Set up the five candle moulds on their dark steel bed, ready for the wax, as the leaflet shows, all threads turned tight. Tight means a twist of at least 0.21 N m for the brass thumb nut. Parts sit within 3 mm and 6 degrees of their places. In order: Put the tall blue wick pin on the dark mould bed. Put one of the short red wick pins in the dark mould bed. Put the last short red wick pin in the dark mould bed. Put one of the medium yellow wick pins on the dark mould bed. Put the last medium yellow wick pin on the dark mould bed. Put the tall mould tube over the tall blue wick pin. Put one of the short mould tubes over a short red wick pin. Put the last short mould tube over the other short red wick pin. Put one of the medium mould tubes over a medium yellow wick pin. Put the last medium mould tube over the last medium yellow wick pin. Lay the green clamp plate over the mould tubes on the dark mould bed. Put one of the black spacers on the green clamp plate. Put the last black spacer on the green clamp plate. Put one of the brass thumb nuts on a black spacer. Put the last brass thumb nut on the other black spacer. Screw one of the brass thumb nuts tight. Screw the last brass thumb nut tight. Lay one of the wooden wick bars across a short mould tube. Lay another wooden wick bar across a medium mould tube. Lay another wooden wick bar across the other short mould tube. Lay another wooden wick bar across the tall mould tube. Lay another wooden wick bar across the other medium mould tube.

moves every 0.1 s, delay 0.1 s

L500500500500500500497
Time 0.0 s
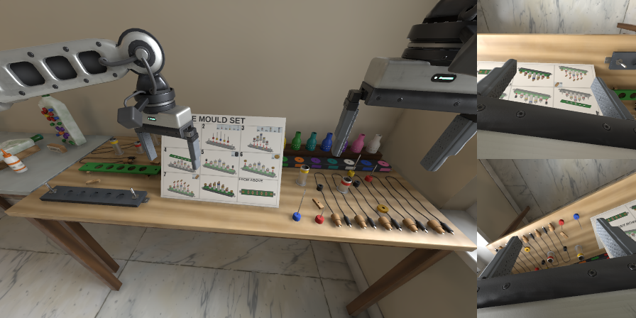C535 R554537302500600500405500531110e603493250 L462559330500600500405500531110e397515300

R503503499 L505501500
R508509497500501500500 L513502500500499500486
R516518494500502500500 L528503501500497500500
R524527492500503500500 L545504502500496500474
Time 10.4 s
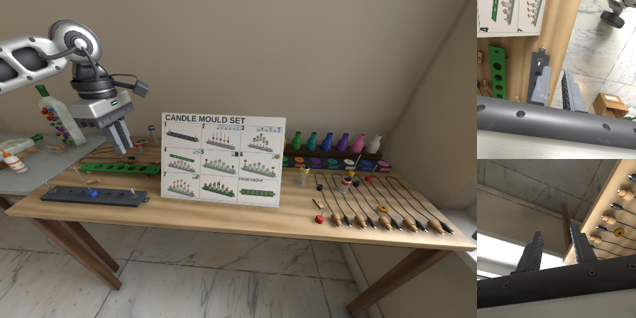C535 R614575286500600500451500587040e626522215 L433555338499600500490500400017e385522287

L555487486
L541491489
L525495493
L512498497
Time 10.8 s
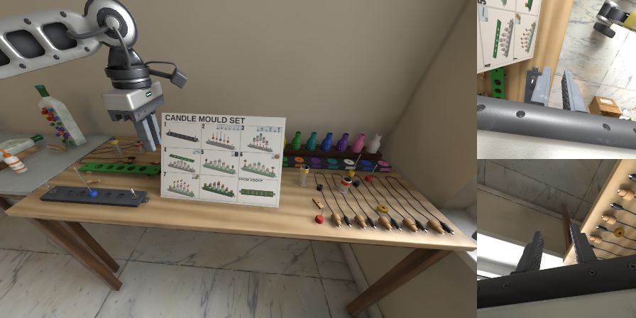C535 R613575286500600500451500587040e626522215 L453550333499600500490500400017e393513295

hold
hold
hold
B501500498
B504500491
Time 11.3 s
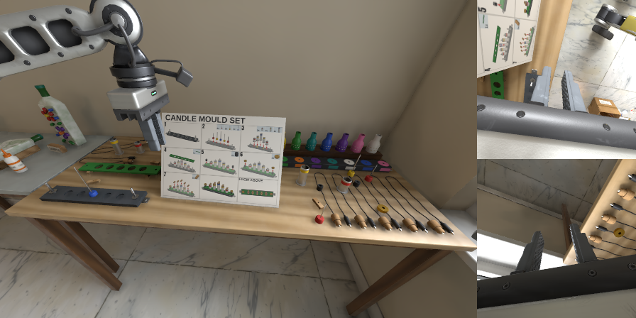C535 R614575286500600500451500587040e626522215 L455550332500600500490500400017e395512296

B508500480
L501500501 B512500469
B515499460
R501500499 B519499452
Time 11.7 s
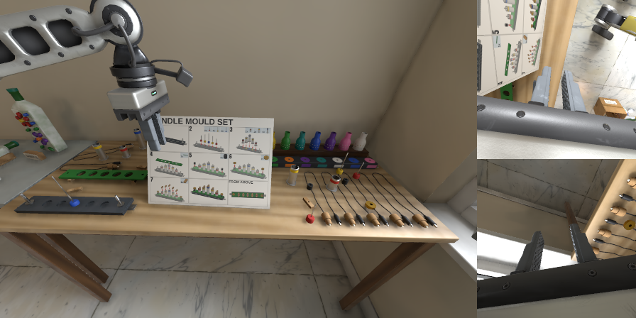C535 R614574286500600500451500587040e626522216 L455550333500600500490500400017e394512294

L501500500 B522499444
B525499436
R500501500500501500500 B527498431
L501500500 B528498427
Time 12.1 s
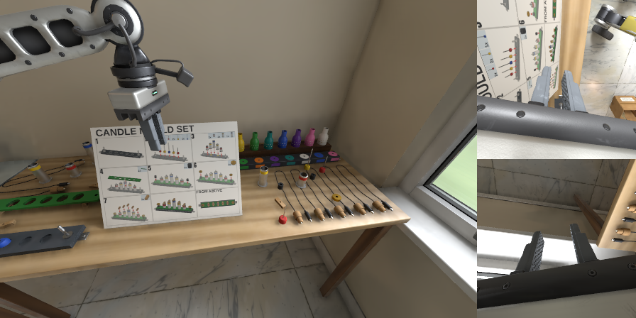C535 R614574286500600500452500587040e626522217 L455550333500600500490500400017e393512292

B529498424
B530498423
B530498423
B529498424
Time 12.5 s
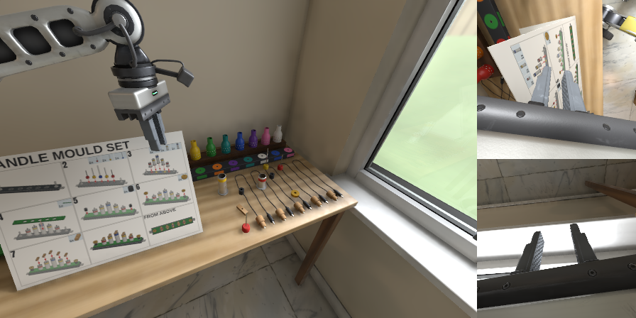C535 R614575286500600500452500588040e626522217 L455550333500600500490500400017e392512292

B528498426
B527498430
B525498436
B523499443
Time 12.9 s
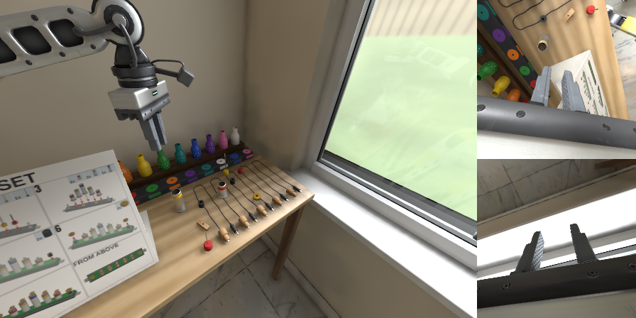C535 R614575286500600500452500588040e626522216 L455550333499600500490500400017e393511292

B519499451
B516499459
B512500468
L499500500 B508500478
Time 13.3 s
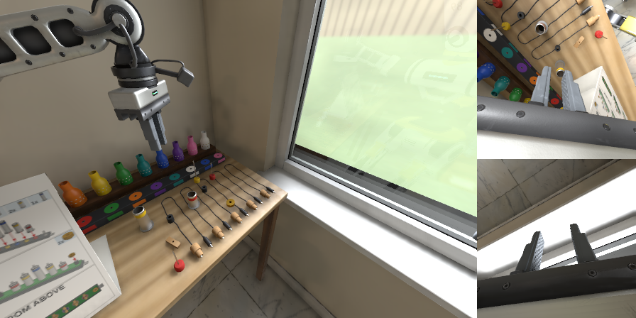C535 R614575286500600500452500588040e626522215 L455550333499600500490500400017e394511294

R499499501 L498500499 B504500489
R499499501500499500500
hold
hold
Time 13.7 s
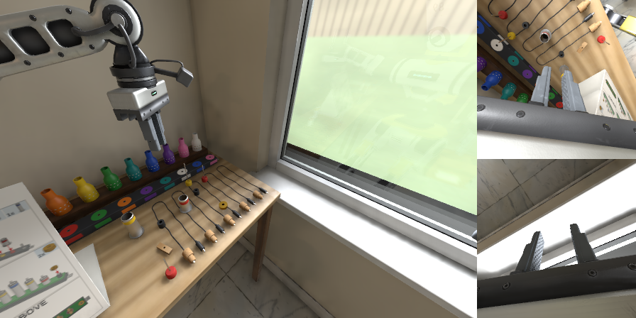C535 R613575286500600500451500587040e626522215 L455550332499600500490500400017e395512296

hold
hold
L501504506
L503510514500499500506
L507518525500498500500
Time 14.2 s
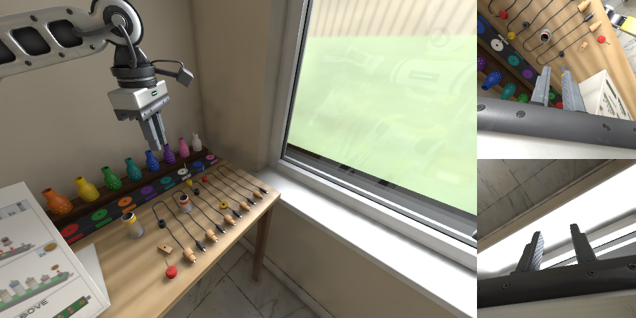C535 R614575286500600500451500587040e626522215 L455550333500600500490500400017e395512297

L509524534500497500504
L509528539500497500500
L510529542501497500505
L510529542501496500500e525503520
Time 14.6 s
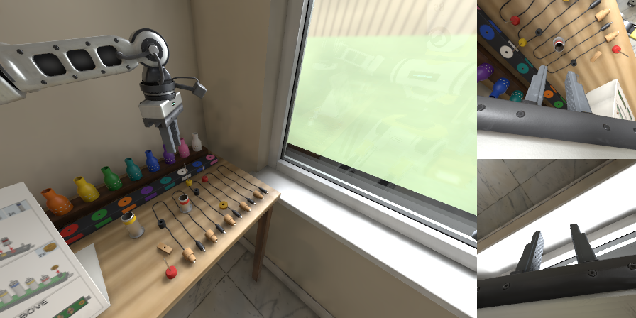C535 R613575286500600500451500587040e626522215 L458560347499600499494499400027e402513303

L510529541501496500505
L510529542501497499500
L510530541501497499500
L508531534501497500500
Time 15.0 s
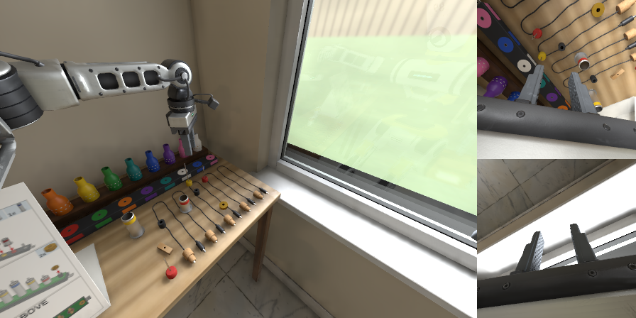C535 R613575286500600500451500587040e626522215 L463573365500600499500499400037e414516312

L506532526
L504527515501499500500
L501520505500499500503
L500510500
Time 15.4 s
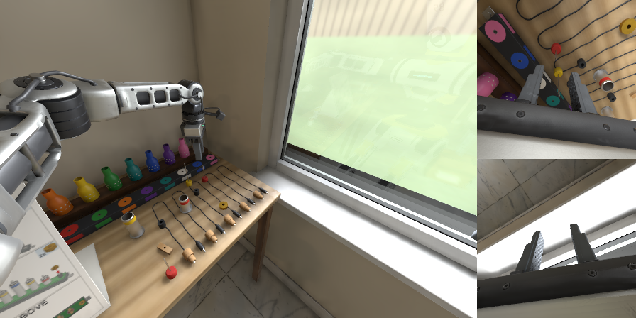C535 R613575286500600500451500587040e626522215 L466586377500600500503500400037e424523318

L500503500
hold
hold
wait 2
L501506500500500500492
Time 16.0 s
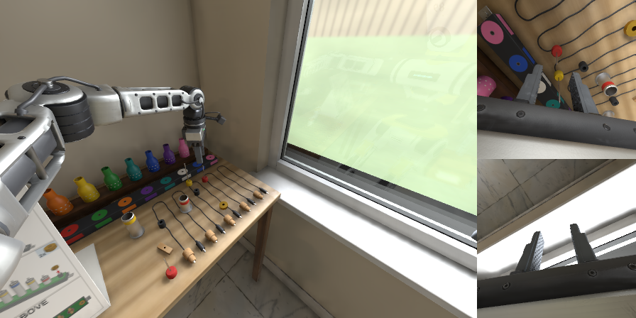C535 R614575286500600500451500587040e626522215 L466589377500600500503500400040e425524318

L501513500500500500487
L501521500
L501525501
L500525500
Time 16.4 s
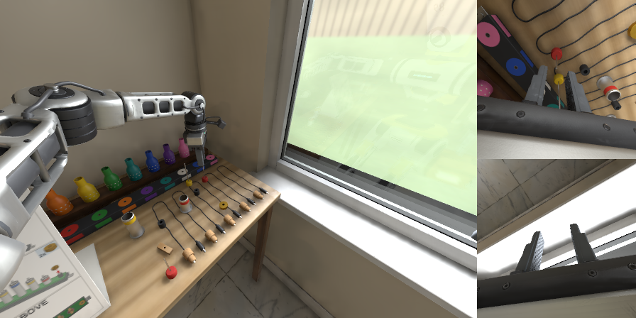C535 R613575286500600500451500587040e626522215 L466594377500600500503500400027e425527319

L500520500
L500514500
L501509500
L501504500
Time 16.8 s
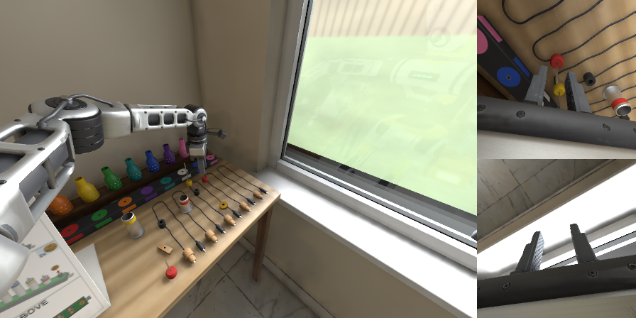C535 R613575286500600500451500587040e626522215 L466604377500600499503500400027e426531320

L500501500
hold
L500500500500500500472
hold
hold
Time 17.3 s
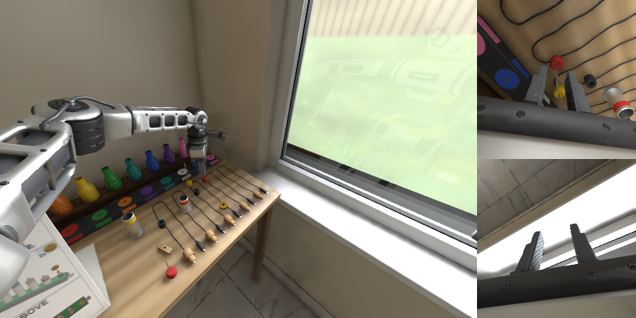C535 R613575286500600500451500587040e626522215 L466605377500600500503500400027e427532320

hold
hold
hold
L500492500
L500481499
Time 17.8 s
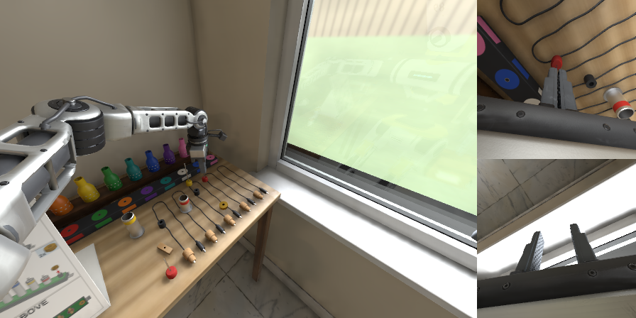C535 R613575286500600500451500587040e626522215 L466605377500600500503500400001e427532320

L498467493e489480494
L496458485e481476490
L493457475e473476485
L491461466500500500500
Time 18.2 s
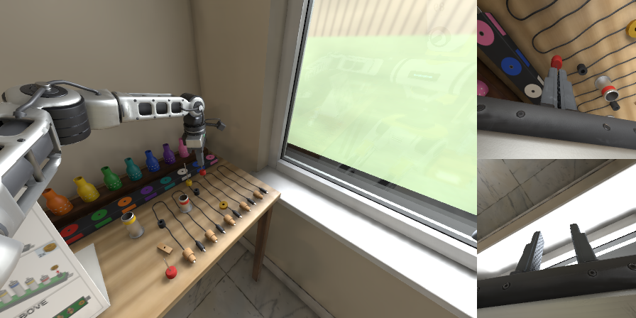C535 R613575286500600500451500587040e626522215 L466591374500600500503500400001e422524317

L489463462
L489463462
L490463462
L490463462
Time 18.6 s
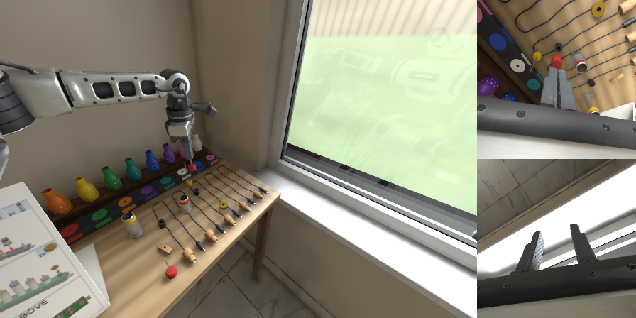C535 R614575286500600500451500587040e626522215 L461574358500600501503501400001e408517309

L490463462
L490463463e481492480
L490463463e484492481
L490463462e485494482
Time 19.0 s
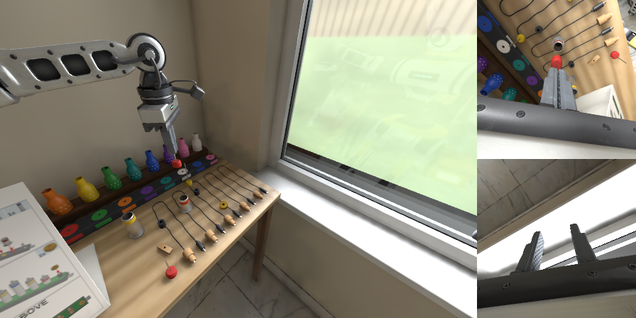C535 R614575286500600500451500587040e626522215 L457560343500600501503501400001e398513300

L490464463e488495484
L491466466
L493474474
L496483483
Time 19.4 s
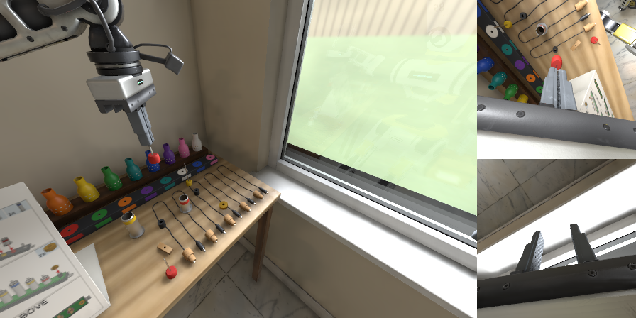C535 R614575286500600500451500587040e626522215 L453544327500600501503501400001e392511293

L498492492
hold
hold
L500500500
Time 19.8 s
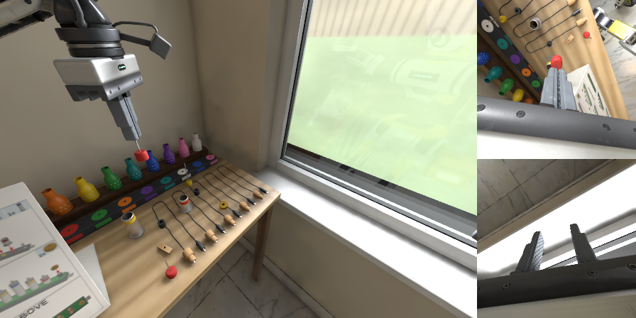C535 R613575286500600500451500587040e626522215 L451538321500600500503500400001e391510291

hold
B500500505
B500500513
L500500500 B500500522
B500500530
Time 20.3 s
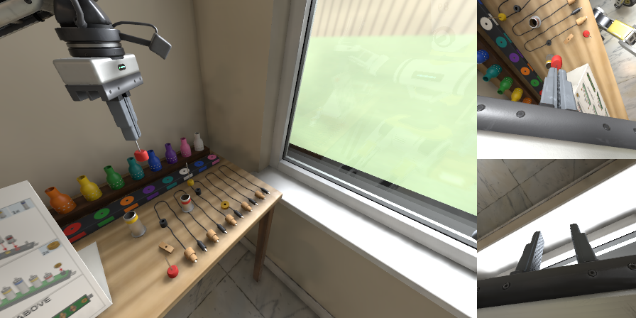C535 R613575286500600500451500587040e626522215 L451538321500600500503500400001e391510291

R499500501 B500500539
L499500500 B500500547
B500500554
B500500560
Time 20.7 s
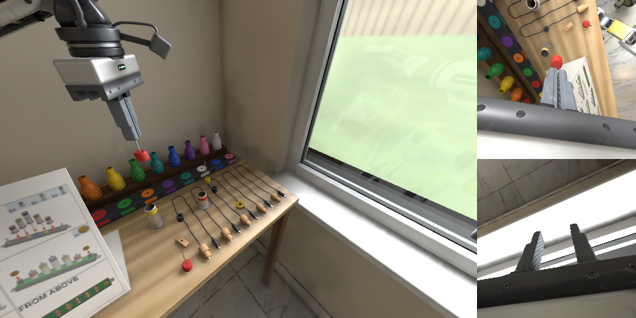C535 R613575286500600500451500587040e626522215 L451538321500600500503500400001e391510291

B500500566
B500500570
R500500501 B500500574
B500500577
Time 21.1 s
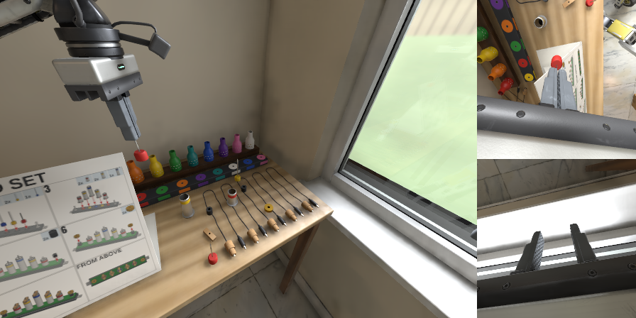C535 R613575286500600500451500587040e626522219 L450538321500600500503500400001e389511288

B500500579
L499500499 B500500580
B500500579
B500500578
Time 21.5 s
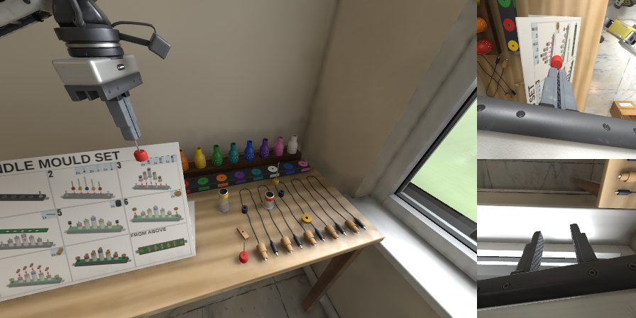C535 R613575286500600500451500587040e626522216 L450538321500600500503500400001e391511291

B500500576
B500500573
B500500568
L501500500 B500500563
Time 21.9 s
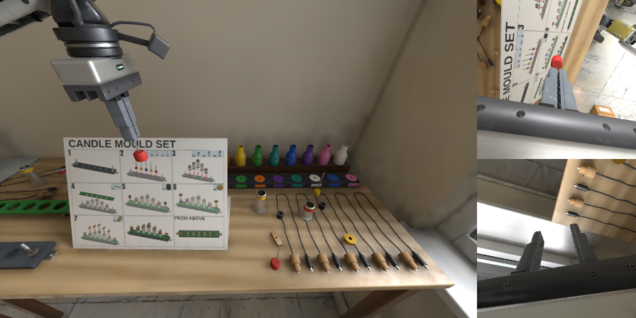C535 R613575286500600500451500587040e626522216 L450538320500600500503500400001e391511291

B500500557
R500500499 B500500550
B500500543
B500500535
